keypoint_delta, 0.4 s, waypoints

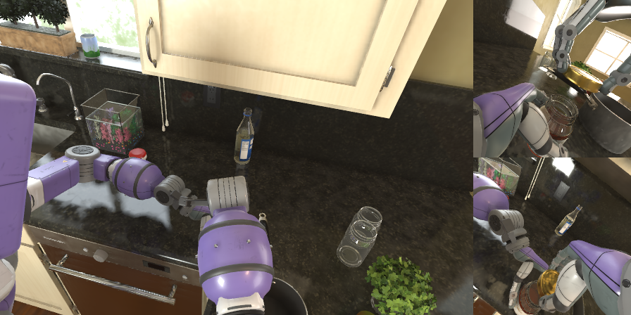R 17 569 466, 0 100 0, 14 0 99, 51, tips 15 13 124, 21 77 125, 4 80 125, -13 74 121. L 24 683 461, 33 52 -79, -92 0 -39, 75, tips 15 -2 124, 21 -92 125, 4 -92 125, -13 -92 121. Camera 726, 5 62 78, 100 -9 0

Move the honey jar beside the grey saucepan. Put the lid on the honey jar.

R500502500502501514498501485t501532493i499482496m500487497r500497499 L500500500508499502493499496t500496500i500505500m500505500r500505500
